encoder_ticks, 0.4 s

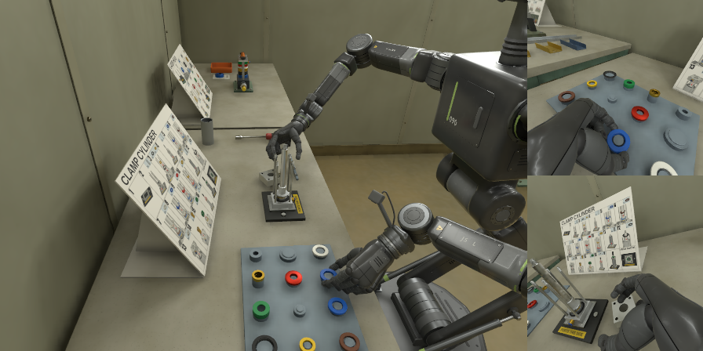R joints 98 61 -129 100 -135 -12 -74, 511 -186 83, 0 85 -53, 100 0 0, 60, tips 15 9 124, 24 84 125, 6 84 125, -10 40 66, -22 39 59. L joints 41 62 -70 124 1 -73 145, 470 260 17, 55 -37 -75, -55 -83 0, 22, tips 15 -20 124, 15 -71 125, 7 -43 72, -10 -41 64, -22 -39 57. Torso joints 272. Base. Camera 678 780 614, -8 -85 -53, -100 8 2
3164,2737,583,3182,511,1910,1207,60,15,9,124,24,84,125,6,84,125,-10,40,66,-22,39,59,2515,2750,1247,3462,2055,1213,3700,22,15,-20,124,15,-71,125,7,-43,72,-10,-41,64,-22,-39,57,272,0,0,2048

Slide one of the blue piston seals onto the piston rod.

3164,2737,583,3182,511,1910,1207,60,15,9,124,24,83,125,6,83,125,-10,41,65,-21,39,59,2535,2765,1269,3495,2096,1189,3676,7,15,-24,124,16,-68,125,7,-43,70,-10,-41,62,-21,-40,56,272,0,0,2048
